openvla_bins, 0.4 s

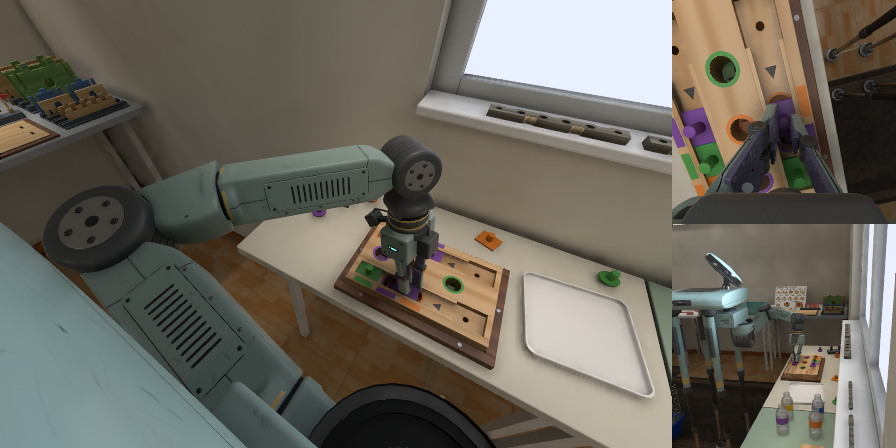R 140 111 518, 16 78 60, -70 52 -48, 14. Base. Camera 515, 0 -68 -73

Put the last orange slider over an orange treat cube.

108 119 136 128 128 128 17 128 128 128
